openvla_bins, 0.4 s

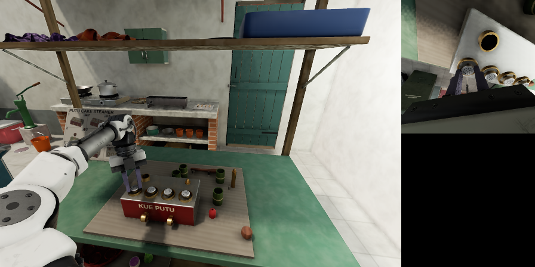R -237 187 591, 13 98 17, 88 -19 43, 28. Base. Head 20 24. Camera 539, 0 -91 -41

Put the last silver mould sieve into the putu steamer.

128 128 128 128 128 128 88 128 128 128 128 128
